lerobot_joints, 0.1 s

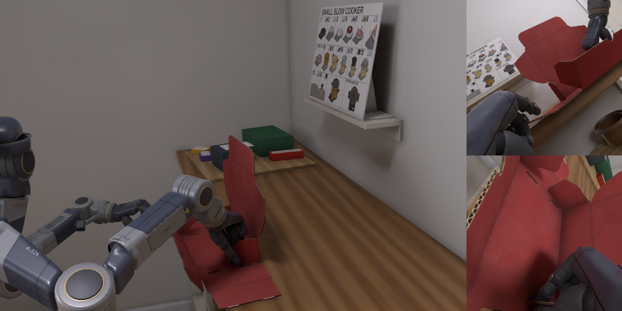R joints 30 72 -70 77 71 -65 -42, 610 -82 877, 36 -15 -92, 27 96 -6, 0, tips 12 34 125, 18 45 123, 6 46 61, -10 43 55, -22 42 51. L joints 73 -18 -26 117 76 -75 -78, 430 223 841, 70 -32 -64, -58 27 -77, 71, tips 15 12 123, 15 -105 123, 6 -43 75, -10 -40 66, -21 -39 59. Torso joints 472. Base. Camera 445 -1094 1421, 17 95 -28, 98 -19 -6
{"right_j1.pos": 29.7, "right_j2.pos": 72.3, "right_j3.pos": -69.6, "right_j4.pos": 77.2, "right_j5.pos": 70.7, "right_j6.pos": -65.4, "right_j7.pos": -41.6, "right_grip.pos": 0, "right_thumb_x.pos": 11.5, "right_thumb_y.pos": 34.4, "right_thumb_z.pos": 124.8, "right_index_x.pos": 17.7, "right_index_y.pos": 45.1, "right_index_z.pos": 123.4, "right_middle_x.pos": 6.4, "right_middle_y.pos": 45.6, "right_middle_z.pos": 61.0, "right_ring_x.pos": -10.1, "right_ring_y.pos": 42.8, "right_ring_z.pos": 55.4, "right_little_x.pos": -22.0, "right_little_y.pos": 41.6, "right_little_z.pos": 50.8, "left_j1.pos": 73.2, "left_j2.pos": -17.7, "left_j3.pos": -26.1, "left_j4.pos": 116.7, "left_j5.pos": 76.2, "left_j6.pos": -75.1, "left_j7.pos": -78.4, "left_grip.pos": 74, "left_thumb_x.pos": 14.8, "left_thumb_y.pos": 11.9, "left_thumb_z.pos": 122.8, "left_index_x.pos": 14.8, "left_index_y.pos": -105.4, "left_index_z.pos": 123.5, "left_middle_x.pos": 6.1, "left_middle_y.pos": -43.4, "left_middle_z.pos": 74.6, "left_ring_x.pos": -10.1, "left_ring_y.pos": -39.9, "left_ring_z.pos": 66.1, "left_little_x.pos": -21.3, "left_little_y.pos": -39.2, "left_little_z.pos": 59.4, "t1.pos": 471.8, "forward.pos": 0.0, "left.pos": 0.0, "turn_left.pos": 0.0}

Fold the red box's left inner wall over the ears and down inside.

{"right_j1.pos": 29.3, "right_j2.pos": 71.5, "right_j3.pos": -70.0, "right_j4.pos": 75.8, "right_j5.pos": 71.2, "right_j6.pos": -65.1, "right_j7.pos": -42.8, "right_grip.pos": 1, "right_thumb_x.pos": 18.6, "right_thumb_y.pos": 69.3, "right_thumb_z.pos": 109.2, "right_index_x.pos": 23.0, "right_index_y.pos": 19.1, "right_index_z.pos": 106.9, "right_middle_x.pos": 6.3, "right_middle_y.pos": 45.0, "right_middle_z.pos": 62.3, "right_ring_x.pos": -10.6, "right_ring_y.pos": 42.2, "right_ring_z.pos": 56.1, "right_little_x.pos": -21.3, "right_little_y.pos": 40.8, "right_little_z.pos": 51.5, "left_j1.pos": 73.2, "left_j2.pos": -24.5, "left_j3.pos": -26.6, "left_j4.pos": 111.4, "left_j5.pos": 79.8, "left_j6.pos": -68.6, "left_j7.pos": -90.8, "left_grip.pos": 74, "left_thumb_x.pos": 15.4, "left_thumb_y.pos": 12.8, "left_thumb_z.pos": 122.9, "left_index_x.pos": 14.7, "left_index_y.pos": -105.3, "left_index_z.pos": 123.3, "left_middle_x.pos": 6.2, "left_middle_y.pos": -43.9, "left_middle_z.pos": 75.0, "left_ring_x.pos": -10.4, "left_ring_y.pos": -40.0, "left_ring_z.pos": 65.8, "left_little_x.pos": -21.5, "left_little_y.pos": -39.1, "left_little_z.pos": 60.2, "t1.pos": 470.9, "forward.pos": 0.0, "left.pos": 0.0, "turn_left.pos": 0.0}
